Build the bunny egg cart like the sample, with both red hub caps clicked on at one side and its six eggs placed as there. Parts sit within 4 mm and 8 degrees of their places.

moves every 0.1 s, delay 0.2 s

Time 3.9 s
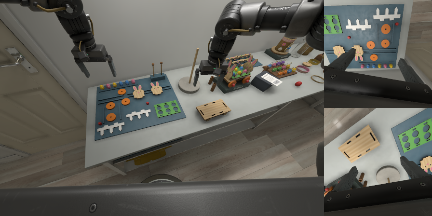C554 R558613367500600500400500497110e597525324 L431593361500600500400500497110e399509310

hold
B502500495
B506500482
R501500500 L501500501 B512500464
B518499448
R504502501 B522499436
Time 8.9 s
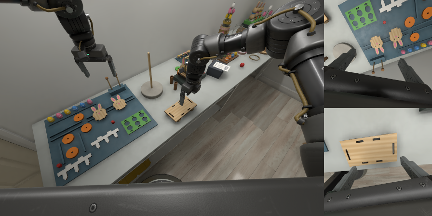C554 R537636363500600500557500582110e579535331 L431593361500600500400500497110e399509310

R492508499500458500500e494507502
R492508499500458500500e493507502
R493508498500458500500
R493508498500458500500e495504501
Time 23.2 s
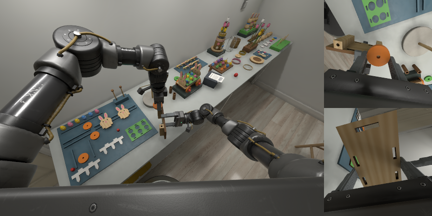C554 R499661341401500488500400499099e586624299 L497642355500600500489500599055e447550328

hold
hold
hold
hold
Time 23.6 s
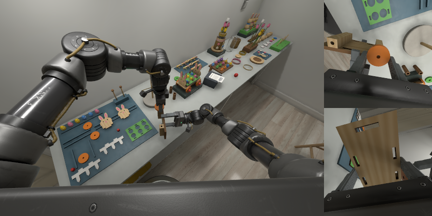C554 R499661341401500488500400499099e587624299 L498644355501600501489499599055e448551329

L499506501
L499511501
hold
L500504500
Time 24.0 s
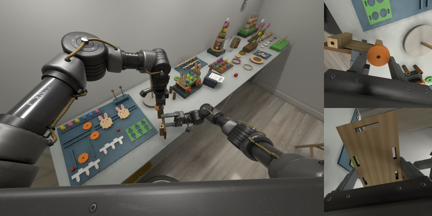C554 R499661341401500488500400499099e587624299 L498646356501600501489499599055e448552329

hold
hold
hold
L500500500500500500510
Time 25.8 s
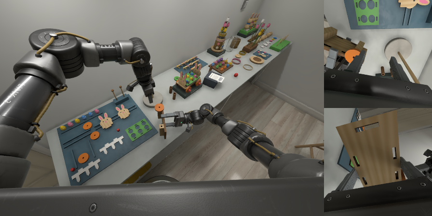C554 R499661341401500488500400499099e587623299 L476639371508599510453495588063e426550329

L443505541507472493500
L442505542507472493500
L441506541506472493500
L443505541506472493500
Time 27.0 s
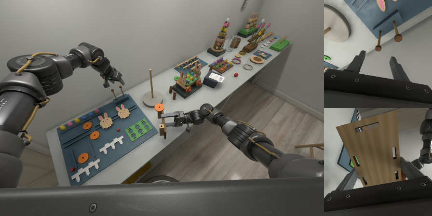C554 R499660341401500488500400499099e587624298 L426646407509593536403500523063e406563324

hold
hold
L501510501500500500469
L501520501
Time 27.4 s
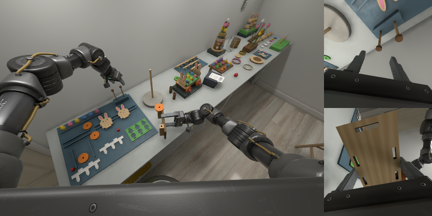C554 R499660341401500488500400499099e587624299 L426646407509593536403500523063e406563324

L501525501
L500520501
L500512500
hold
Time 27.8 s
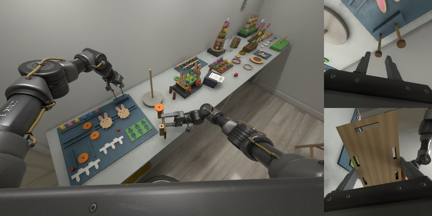C554 R499660341401500488500400499099e587624298 L426654407509593536403500523032e410568324

hold
hold
hold
L500500500500500500477
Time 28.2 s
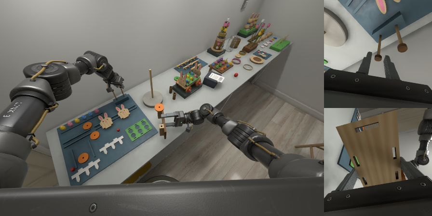C554 R499660341401500488500400499099e587624299 L427655407509593536403500523032e410569324

hold
hold
hold
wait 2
L500497500
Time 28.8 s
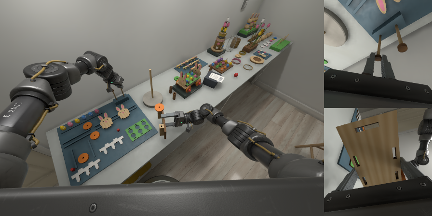C554 R499660341401500488500400499099e587624299 L427655407509593536403500523017e410569324

L500483500e494485501
L502467498500501500500
L514458490500505500500
L527459479500510500500
L541463470500516500500
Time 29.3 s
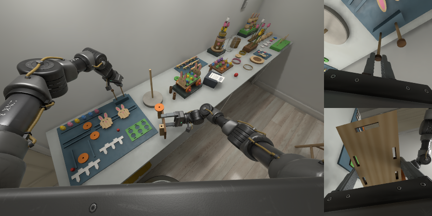C554 R499660341401500488500400499099e587624298 L427647407509593537403500524017e406562324

L549467465500519500500
L553469463499521499500e492477497
L554469462499521499500
L554469461499521500500
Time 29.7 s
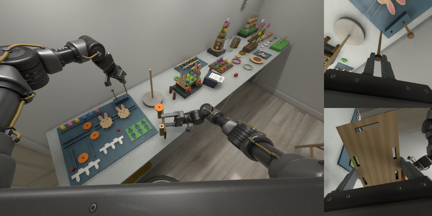C554 R499660341401500488500400499099e587623299 L443633396516592535410499543017e399553322

L554470461499521500500
L554469462500521500500
L554469461500521500500e517477504
L554469460500521500500
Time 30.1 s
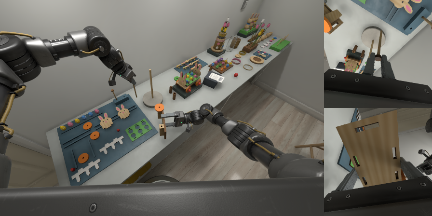C554 R499661341401500488500400499099e587624299 L463622381525593528425500566017e401545323

L554469460499521500500
L553473461499521499500
L550479463499520500500
L538495471500515500500
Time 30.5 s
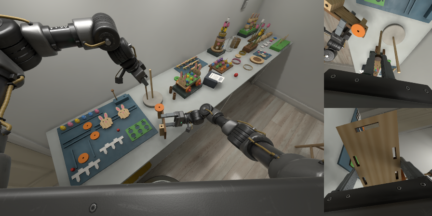C554 R499661341401500488500400499099e587624299 L484610366532593521446499584017e409537324

L525509481500510500500
L511513491
L503507498
hold
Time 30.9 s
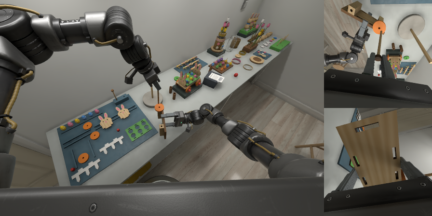C554 R499661341401500488500400499099e586624299 L497609356535593514463499593017e416537326

hold
hold
L500501500
L499503500499500500500
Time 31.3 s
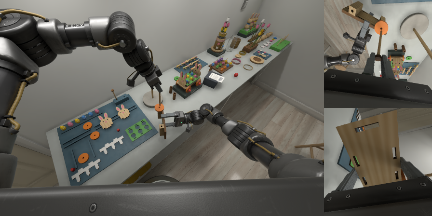C554 R499661341401500488500400499099e587624299 L498610356535593514463500593017e416538326

L498505500498500500500
L498506500498500500500
L499506499
L500506499e500500500
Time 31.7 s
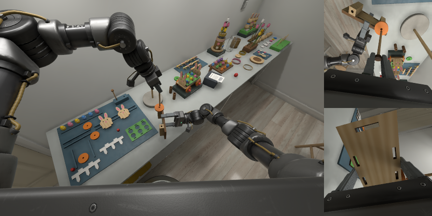C554 R499661341401500488500400499099e587624299 L497611356535593513463501593017e416539326

L500506499
L500506500
L500507500
L500507500
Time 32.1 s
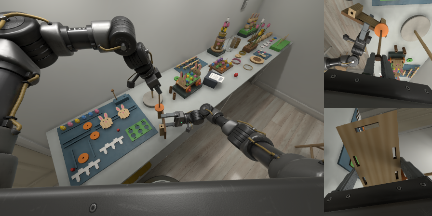C554 R499661341401500488500400499099e587624299 L497613356535593512463502593017e416539326

L500506500
L500506499
hold
L500502499
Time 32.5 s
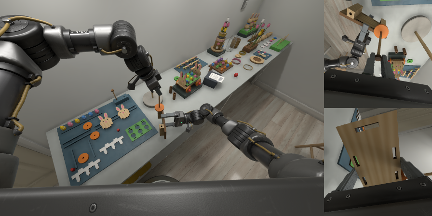C554 R499661341401500488500400499099e587624299 L497616356535593512463502593017e416541327

L500500500
hold
hold
L500512500
L500525500
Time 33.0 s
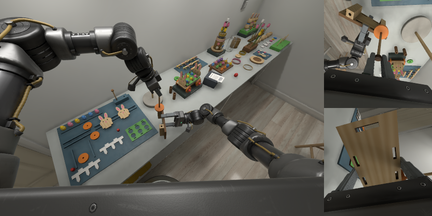C554 R499661341401500488500400499099e587624299 L497617356535593512463502593017e416542327

L500534500
L500534500
L500534500500500500500
L500534499
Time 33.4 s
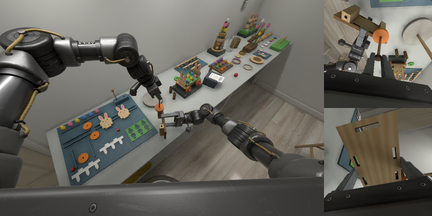C554 R499661341401500488500400499100e587624299 L497628356535593512463502593017e417549327

L500532500e504519501
L500529500
L500522500
L500516499
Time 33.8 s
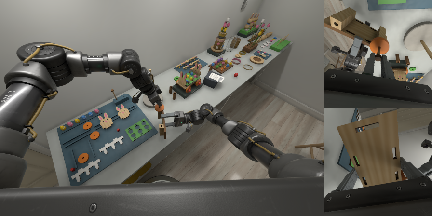C554 R499660341401500488500400499100e587624299 L497640356535593512463502593017e418557328

L500509499
hold
hold
hold
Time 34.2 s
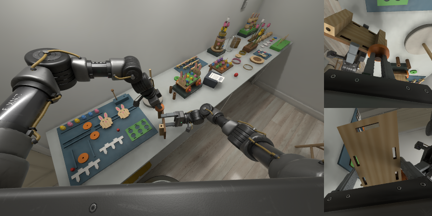C554 R499660341401500488500400499100e587624299 L497644356535593512463502593017e418560328

L500500500500500500513
hold
hold
hold
L497492498
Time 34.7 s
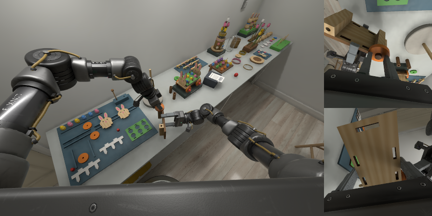C554 R499660341401500488500400499100e587624298 L497644356535593512463502593030e418560328

L492478495499498501500
L479477488498495502500
L460493478497490503500
L445513470496487504500e455505487
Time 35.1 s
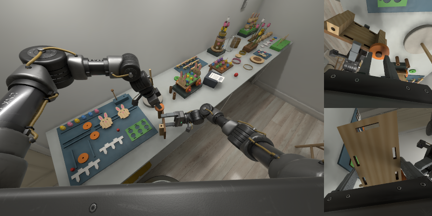C554 R499660341401500488500400499100e587624298 L494638354534593512461502592030e415556327

L439520467495485504500e453507484
L440521467495485504500e455507482
L440522466495485504500e455509479
L441521466495485504500
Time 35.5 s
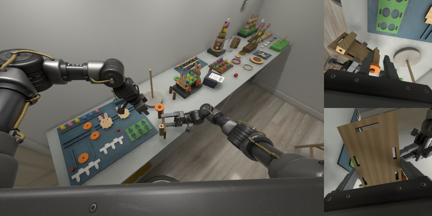C554 R499661341401500488500400499100e587623299 L473645342527596513444505583030e398559321

L441521466495486505500
L440522466495486505500
L440521467496486505500
L440521467496485504500e459508465
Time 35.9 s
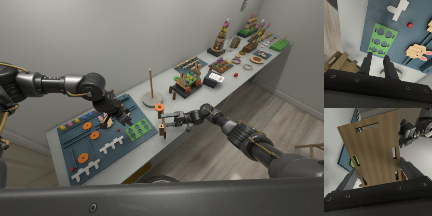C554 R499661341401500488500400499100e587624299 L450653330519598511429506570030e381563312

L441520466495485504500e461506463
L441521466495485504500e463504461
L441521466495485505500
L440521466495486505500
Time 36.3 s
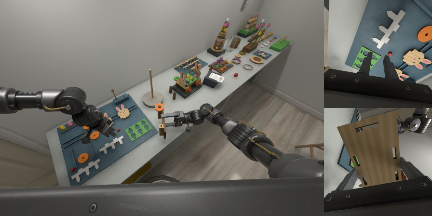C554 R499660341401500488500400499100e587624299 L427661317512599508416505554030e365566297

L440521466495486504500
L440521466496485504500
L442520466496485505500
L450520471496487504500
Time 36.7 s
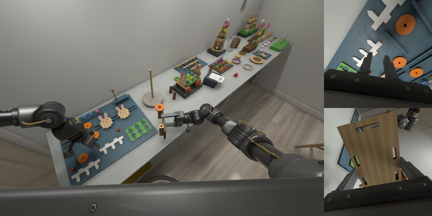C554 R499661341401500488500400499100e587624299 L404669304505600503407503537030e353567279

L463521479497491503500
L478518488499495502500
L491510495
hold
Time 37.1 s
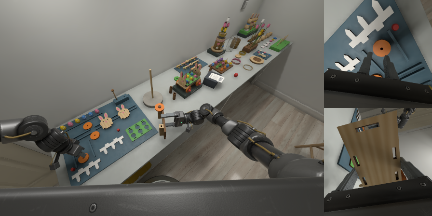C554 R499661341401500488500400499100e587624299 L388677295500600500403500524030e348569268

L501499500500500500500
hold
L500500500500500500535
L500500500
hold
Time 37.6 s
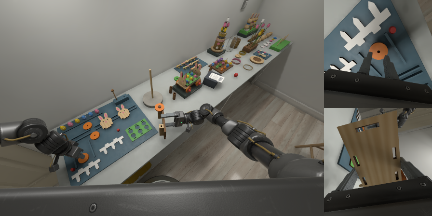C554 R499661341401500488500400499100e587624299 L387678294500600500403500523030e348569267

hold
hold
hold
L500502500
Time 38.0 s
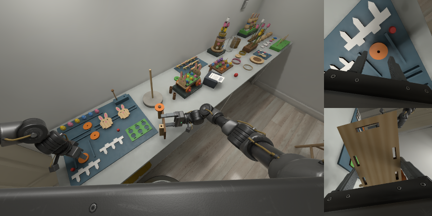C554 R499661341401500488500400499100e587624299 L387678294500600500403500523065e348569267

L500511500e502503505
L499521500e505509508
L499525500e505511508
L499522500
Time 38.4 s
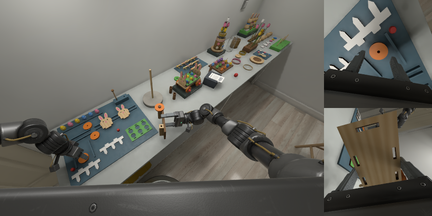C554 R499661341401500488500400499100e587624299 L387680294500600500403500523065e349570269

L500513500
L500505499
hold
hold
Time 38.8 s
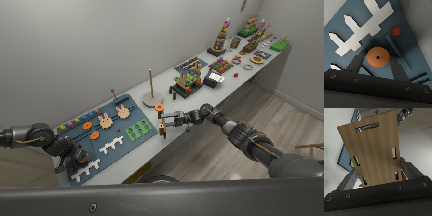C554 R499660341401500488500400499100e587624299 L387687294500600500403500523065e350574271

hold
L500500500500500500481
hold
hold
hold
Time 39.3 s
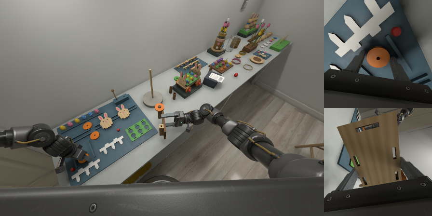C554 R499660341401500488500400499100e587624299 L387688294500600500403500523064e350574271

hold
hold
L503491500500501500500
L508475502500503500500
L523465507500507500500
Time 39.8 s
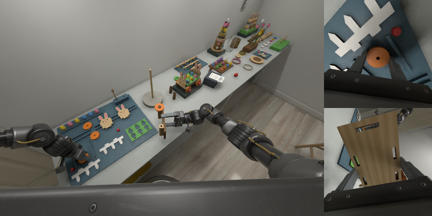C554 R499660341401500488500400499100e587624299 L387687294500600500403500524055e350573271

L541467512500513500500
L556473516499517500500e524498548
L562476518499519500500e533498558
L562476518500520500500e541497560
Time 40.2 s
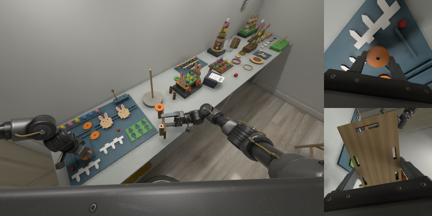C554 R499660341401500488500400499100e587624299 L401675298500600500407500538055e354570279

L562476517500520500500e547496559
L562476516500519500500e551493557
L562476517500519500500e555491553
L562476517500520500500e559488548
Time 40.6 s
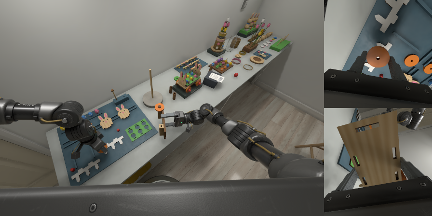C554 R499660341401500488500400499100e587624299 L425665305500600500420500560055e371568302

L562476517500520500500e562481544
L562476517500519500500e567473540
L562477517500519500500e567472533
L562476517500520500500e563476525
